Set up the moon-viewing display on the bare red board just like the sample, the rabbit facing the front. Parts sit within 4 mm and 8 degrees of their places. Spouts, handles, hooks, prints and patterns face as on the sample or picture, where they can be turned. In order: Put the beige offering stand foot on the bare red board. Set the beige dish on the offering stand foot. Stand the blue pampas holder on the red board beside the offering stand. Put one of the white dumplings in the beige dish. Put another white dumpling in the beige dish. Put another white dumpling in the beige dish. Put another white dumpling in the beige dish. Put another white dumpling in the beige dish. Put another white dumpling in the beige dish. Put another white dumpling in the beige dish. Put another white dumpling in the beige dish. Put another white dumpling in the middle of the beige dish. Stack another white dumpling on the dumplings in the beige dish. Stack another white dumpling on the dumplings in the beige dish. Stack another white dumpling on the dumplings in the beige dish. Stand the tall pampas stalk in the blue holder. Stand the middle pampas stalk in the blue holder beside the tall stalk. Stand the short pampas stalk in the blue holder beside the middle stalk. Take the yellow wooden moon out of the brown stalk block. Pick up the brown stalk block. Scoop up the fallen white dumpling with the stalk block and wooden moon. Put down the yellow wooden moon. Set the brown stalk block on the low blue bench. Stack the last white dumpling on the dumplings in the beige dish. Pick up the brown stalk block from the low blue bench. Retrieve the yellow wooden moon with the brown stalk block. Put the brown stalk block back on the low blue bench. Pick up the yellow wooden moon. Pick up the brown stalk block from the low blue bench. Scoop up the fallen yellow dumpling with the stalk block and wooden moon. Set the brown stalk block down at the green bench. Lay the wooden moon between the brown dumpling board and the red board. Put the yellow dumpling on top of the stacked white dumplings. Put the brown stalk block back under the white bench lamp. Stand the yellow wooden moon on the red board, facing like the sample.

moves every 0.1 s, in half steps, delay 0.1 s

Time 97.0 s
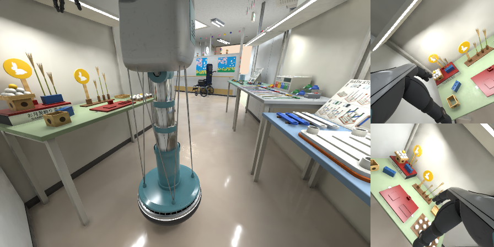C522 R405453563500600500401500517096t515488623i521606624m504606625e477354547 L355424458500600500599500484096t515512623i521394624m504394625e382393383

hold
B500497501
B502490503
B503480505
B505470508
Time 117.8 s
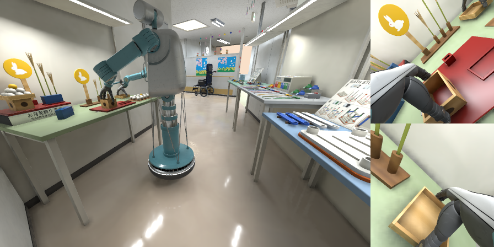C522 R310568649500600500406500534096t515476616i521614619m504615620e403500636 L340556523500600500594500466093t515507624i521399626m504399626e391500448

Rt500509504i500490504m500493503 Lt500501500i500498499
Rt500509504
Rt500510504i499490504 Li500497499
Rt500511504i499489504m500495501
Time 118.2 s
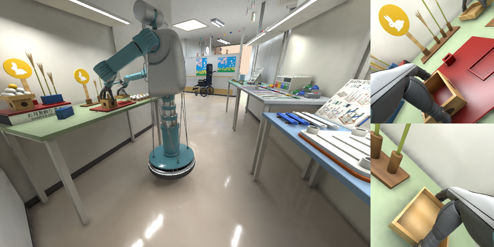C522 R310568649500600500406500534096t515478618i521613620m504611623e403500636 L340556524500600500594500466096t515509624i521398625m504397626e391500448

R500500498 L500498500i500496499
R500490498t500512504i500487505m500494502 L500486500i500498500
R501476496500498500500t500513504i500486505m500493502 L498472500i500501500e491484494
R504462478500492500500t499514504 L497456495e487476491
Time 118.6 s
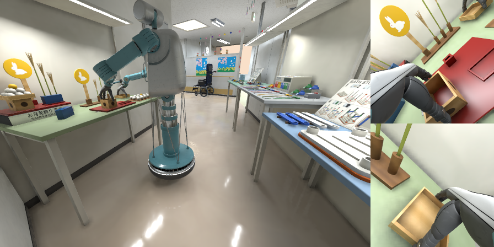C522 R311567648500600500406500534096t516479618i521614620m504612623e404500636 L340554524500600500594500466096t515509624i521395625m504397626e391499447

R511454455500484500500 L490450488500496500500e488474489
R517460428500474500500t499516504i499484505m500492501 L471464470500492500500
R520470408500466498500 L453486450500486500500
R522480398498464498500t499517505i499482506m501491502 L436502432500480500500
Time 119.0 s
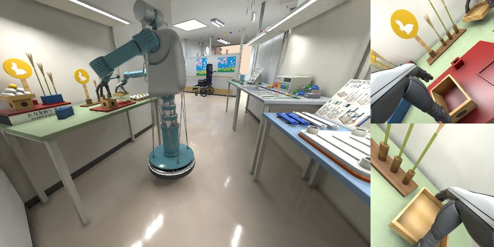C522 R313559637500600500402500520096t516480619i521614620m504612623e408499641 L336546519500600500595500470095t515509624i521401626m504397626e389495445

R523478396498462500500 L426506422500478500500
R525480397498462500500t499518505i499481506m501490502 L423508417500478500500
R525478397500462500500 L425508418500478500500
R523480396500462500500 L424506420500478502500e495484497
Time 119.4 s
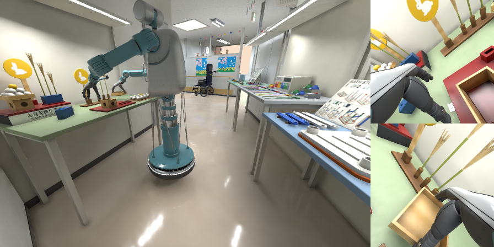C522 R318554615500600500400500492096t516480619i521613620m504611623e410500643 L320547503501600500599499485095t515509624i521401626m504397626e389493441

R523478396498464500500 L422506419500478502500e491484502
R523478396498464498500 L423506417500478502500e485486511
R523480396498462500500 L424508420500478500500
R523480396498462500500e476498479 L428506422500478500500
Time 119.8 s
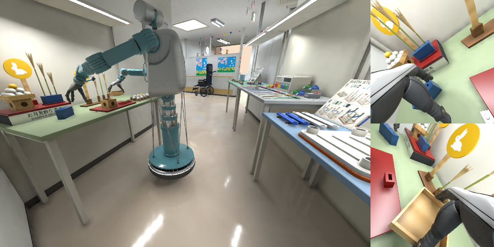C522 R323550593501600500406500466096t516480619i521613620m504611623e408501640 L304548485500600500600499501095t515509624i521401626m504397626e388490442

R522478398500464500500 L433506427500478502500
R524478399500464500500 L448504445500484502500
R525480397498462500500 L466504465500490502500
R525484397498462498500 L483502482
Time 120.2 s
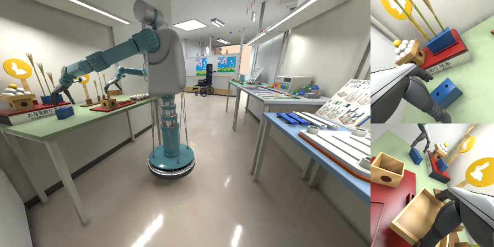C522 R329546572500600500419500441096t516480619i521613620m504611623e403501634 L292550472501600501599499515095t515509624i521401626m504397626e383487449

R523484396500464500500
R523488396500464500500
R525490397500462500500 L500500500
R523494396498462500500
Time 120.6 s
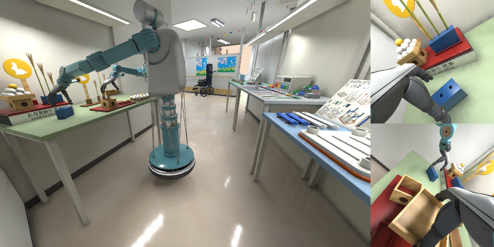C522 R334543550501600500438501422096t516480619i521613620m504611623e396502624 L290550470500600500599500516095t515509624i521401626m504397626e383487451

R523498396498464500500
R521500404500468500500
R518504420500472500500
R513514447500482500500
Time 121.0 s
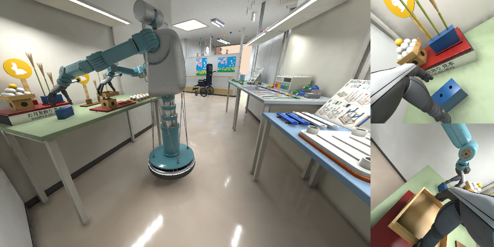C522 R339542529501600500460501408096t516480619i521613620m504611623e389502610 L290550470500600500599500516095t515509624i521401626m504397626e383487451

R507520475500492500500
R504516493
hold
R500500502498500500500
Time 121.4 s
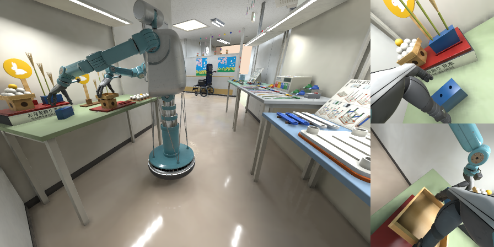C522 R340546523501600500466501406096t516480619i521613620m504611623e388503604 L290550470500600500599500516095t515509624i521401626m504397626e383487451

hold
hold
R500500500
R498502498498498502500
R499506496
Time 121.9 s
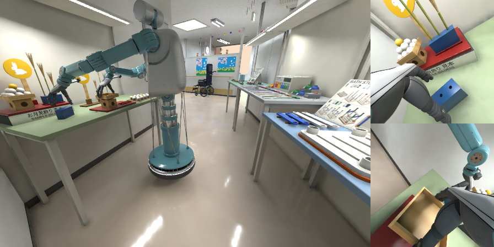C522 R340546524501600500466500406096t516480619i521613620m504611623e389503604 L290550470500600500599500516095t515509624i521401626m504397626e383487451

R499508496498498500500
R498510498498498500500
R500512500
R500514500
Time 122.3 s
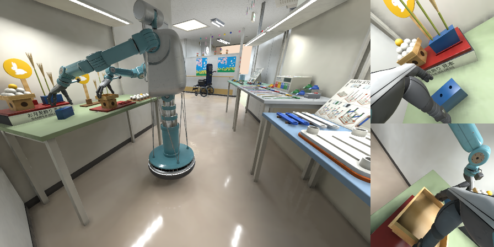C522 R340547523501600498467498406096t516480619i521613620m504611623e389503603 L290550470500600500599500516095t515509624i521401626m504397626e383487451

R500500500
hold
hold
hold
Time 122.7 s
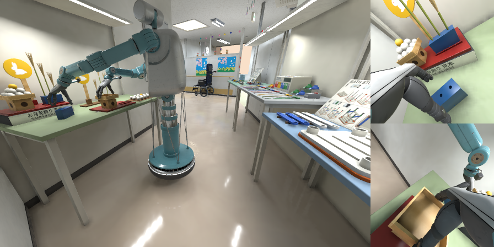C522 R340547523501600497467498406096t516480619i521613620m504611623e389504603 L290550470500600500599500516095t515509624i521401626m504397626e383487451

R500500502
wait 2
R500496500
R500490500
hold
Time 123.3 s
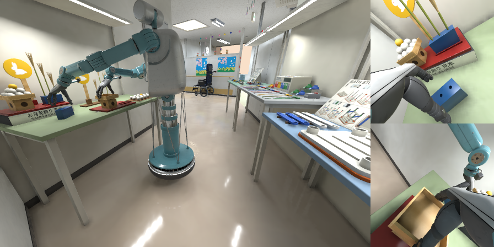C522 R340547523501600498467498406096t516480619i521613620m504611623e389504603 L290550470500600500599500516095t515509624i521401626m504397626e383487451

hold
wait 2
R500504498
R502508498
R502510498500502500500
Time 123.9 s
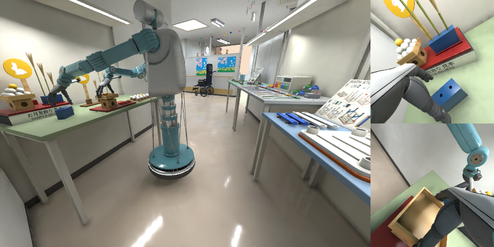C522 R340546523501600498467498406096t516480619i521613620m504611623e389503603 L290550470500600500599500516095t515509624i521401626m504397626e383487451

R500512500
R500512500
R500500500
hold
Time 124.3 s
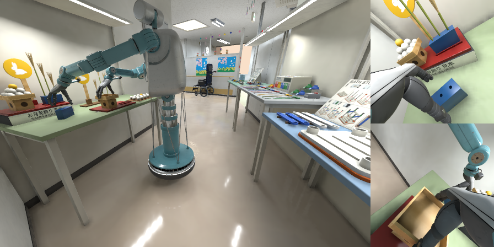C522 R340547522500600497466497406096t516480619i521613620m505611623e389504603 L291550470500600500599500516095t515509624i521401626m504397626e383487451

hold
hold
R500500500500500500500
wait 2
R500496502i499483505m500489502
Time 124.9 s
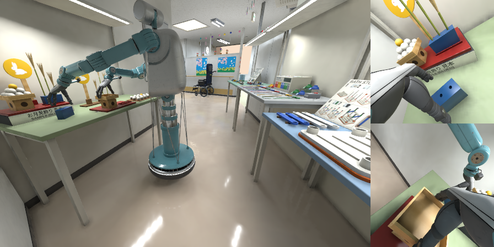C522 R340547522501600497466498406096t516480619i521613620m504611623e389504603 L290550470500600500599500516095t515509624i521401626m504397626e383487451

R500492502
hold
hold
R500498500
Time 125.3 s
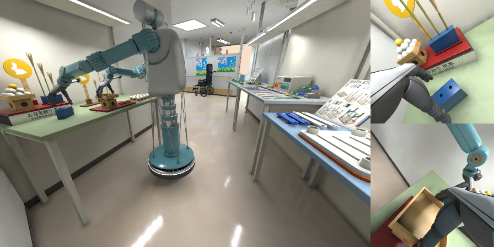C522 R340546523501600497466498406096t516480619i521613620m504611623e389504604 L290550470500600500599500516095t515509624i521401626m504397626e383487451

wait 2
R498504500
R498508498
R500512498500498500500
R500512498
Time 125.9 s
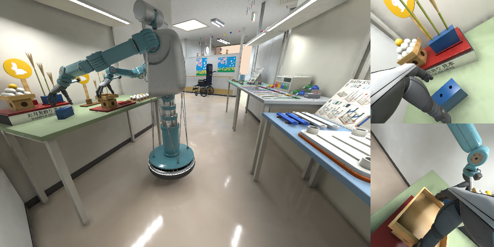C522 R340547522501600497466498406096t516480619i521613620m504611623e389504603 L290550470500600500599500516095t515509624i521401626m504397626e383487451

R500514500
R500500502
R502498502
hold
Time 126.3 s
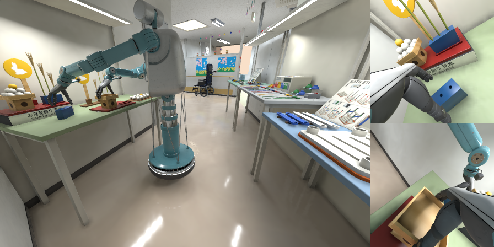C522 R339547522500600497467497406096t516480619i521613620m504611623e389504603 L291550470500600500599500516095t515509624i521401626m504397626e383487451

hold
hold
hold
R500496500
R500492500
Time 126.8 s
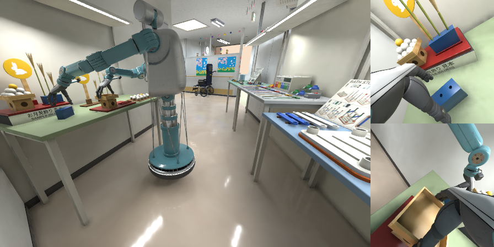C522 R340547522501600497467498406096t516480619i521613620m504611623e389504603 L290550470500600500599500516095t515509624i521401626m504397626e383487451

hold
R500496500
hold
hold
hold
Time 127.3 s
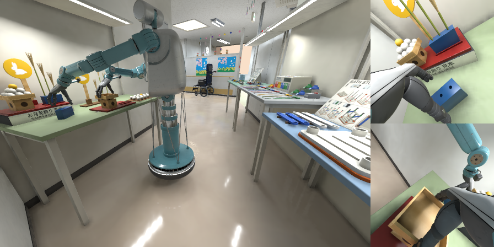C522 R340546522501600497467498406096t516480619i521613620m504611623e389503603 L290550470500600500599500516095t515509624i521401626m504397626e383487451

R500504502502500500500
R500510502
R500512500t498518505
R502512500
R500500500
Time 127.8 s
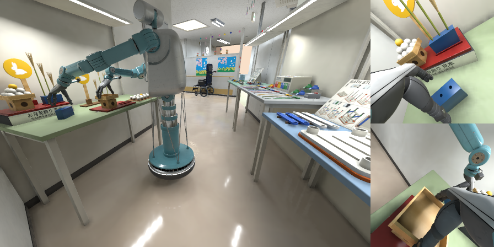C522 R339547522500600498467498406096t516480619i521613620m504611623e389504603 L290550470500600500599500516095t515509624i521401626m504397626e383487451

hold
R500500500
hold
hold
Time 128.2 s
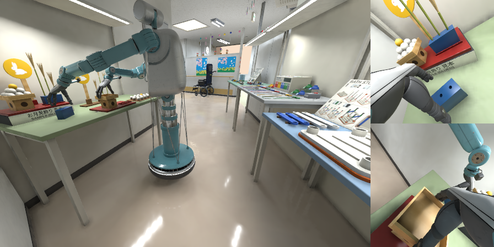C522 R339547522500600498467498406096t515480619i521613620m504611623e389504603 L290550470500600500599500516095t515509624i521401626m504397626e383487451

hold
hold
R500496500
R500492500
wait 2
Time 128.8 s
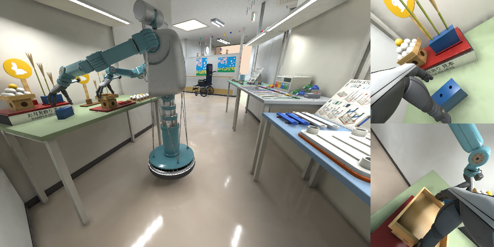C522 R340546522500600498467498406096t515480619i521613620m504611623e389503603 L290550470500600500599500516095t515509624i521401626m504397626e383487451

hold
R502500502500502500500t500517505
R503498507500502498500
R505502507
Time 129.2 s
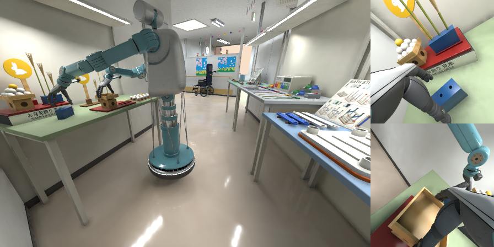C522 R340546523501600498466499406096t515480619i521613620m504611623e389503603 L290550470500600500599500516095t515509624i521401626m504397626e383487451

R503506505
R502510502
R500512500
R500512500
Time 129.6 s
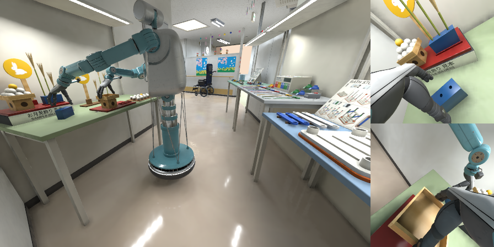C522 R340548524501600498466499406096t516479619i521613620m504611623e390504604 L290550470500600500599500516095t515509624i521401626m504397626e383487451

hold
R500502500
hold
hold
L500510500t500498501m500501500
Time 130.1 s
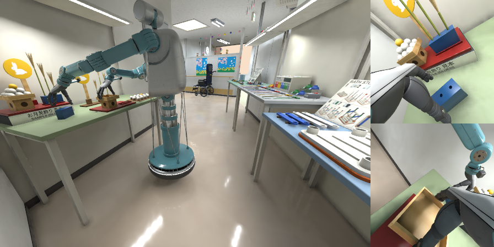C522 R340549524501600498466499406096t516479619i521613620m504611623e390505604 L290550470500600500599500516095t515509624i521401626m504397626e383487451

L498522500t500492501i500502499m500507500
L498540500t500488500i500506499m500511500
L498548502i500507499m500511500
L500542500i500509499m500512500
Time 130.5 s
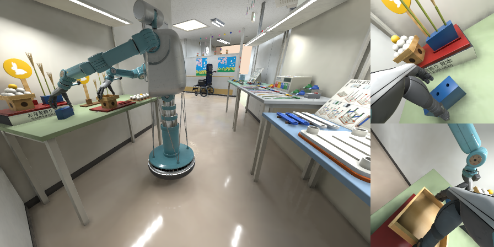C522 R340549524501600498466499406096t516479619i521613620m504611623e390505604 L290556470500600500599500516078t515499626i521406626m504405626e382488454

L500530500t500495499i500504500m500505500
L500516500i500505500m500505500
Lt500498500i500501500m500501500
Lt500492500i500506500m500504499
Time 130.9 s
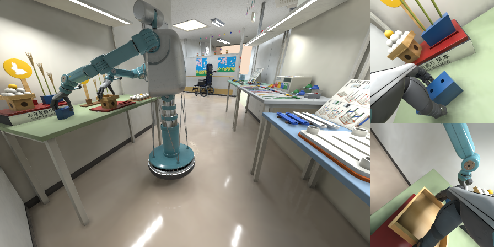C522 R340549524501600498466499406096t516479619i521613620m504611623e390505604 L290561470500600500599500516065t515493625i521413625m504414626e382490459

Lt499500500i500501500m500501500
Rt500514504i500488504m500491501 Lt500492500i500506500m500504500
Rt499504502i500496502m500497501 Lt500498500i500504500m500504500
Rt500499500i500501500m500501500 Lt500492500i500509500m500510500
Rt500499499i500501499m500501499 Lt500490500i500512500m500512500
Rt499499499i500501499m500502499 Lt500489500i501512500m500512500
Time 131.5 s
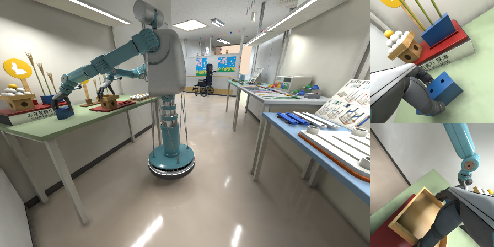C522 R340549524501600498466499406096t516478618i521615620m504612623e390505604 L290561470500600500599500516051t515487625i521421626m504420625e382490459

Rt503498498i500501498m500502498 Lt500490500i500506500m500505500
Rt501495496i500505496m500507495 Lt500499499m500501499
Rt500494495i500506495m500508493 Lt501488497i500509498m500504498
Rt497497497i500504497m500506495 Lt502477493i500516495m500508497
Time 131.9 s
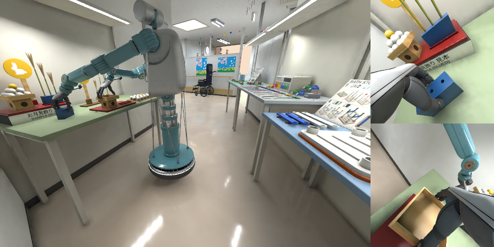C522 R340549524501600498466499406096t517475616i521617617m504616621e390504604 L290561470500600500599500516037t515480625i521428626m504428626e382490459

Rt498500500 L500500500t502471491i499519494m500509497
R500498500 L500498500t502472492
R500486500t500500501 L500484502t502471491i499520494m501510497
R500472500t501500500 L501468506
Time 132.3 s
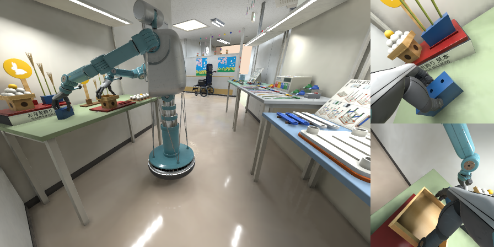C522 R340549524501600498466499406096t515473614i522621614m504622616e390504604 L290561470500600500599500516034t515479624i521430625m504429625e382490459

R499456504t500500499 L509446524500502500500
R497448516 L521434549500506500500
R490462541500498500500 L531434571500510500500
R485486566500494500500 L538440585500510500500e500486482
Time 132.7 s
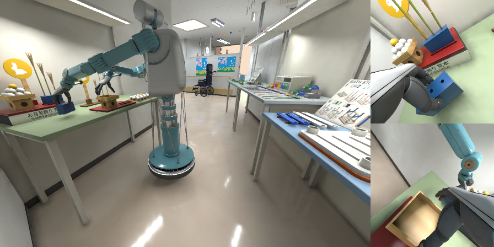C522 R340541525501600498466499406096t516476615i522621614m504622616e388502606 L292551475500600500599500514034t515479624i521430625m505429625e383488452

R480502588500494500500 L539444591500512500500e495484495
R478508600500494500500 L540444594500512498500e491484506
R475514605502492500500 L542448596500512498500e489488516
R475518605502492500500 L544452597500512498500e489490522
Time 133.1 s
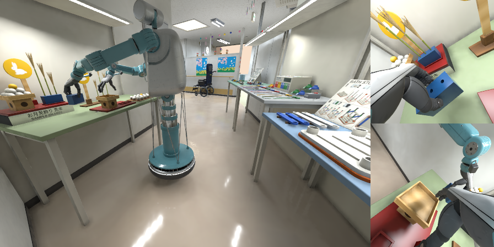C522 R336539542501600498470499405096t515476615i522621614m504622616e390500616 L300539494499600500600501506034t515479624i521430625m505429625e383486450

R475518605502492500500 L546458595500512500500e491492527
R477520604502492500500 L550466596500512500500e490494531
R477520604502492500500 L554474597500512498500e491496537
R477522604502492500500 L558482595500512498500t504472491e492500541
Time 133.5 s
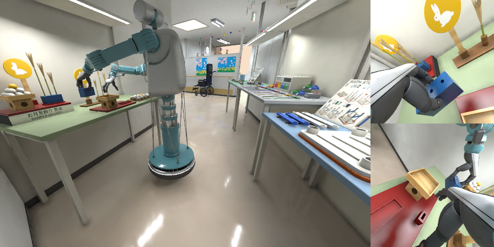C522 R330543564500600499476500403096t515476615i522621614m504622616e393498626 L310531514499600500600501497034t515479624i521430625m505429625e380484455

R476520599502494500500 L563488594502512500500e495504544
R480518590500494500500 L565494595502512500500e496506548
R485512566 L565498595500512500500
R490508541502498500500 L565500593500512498500
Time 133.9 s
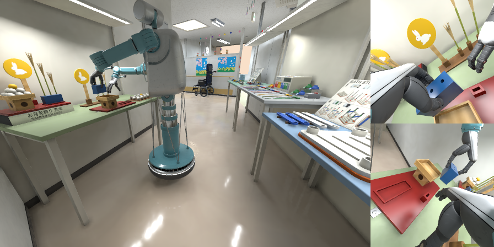C522 R326547585500600500481500402096t515476615i522621614m504622616e394495630 L323528534499600501599501488034t516479624i521430625m505429625e379485465

R494504519502498500500 L565500593500512498500
L565502591500512500500
L570512588500512500500e504496560
L572526580500514500500e504492552
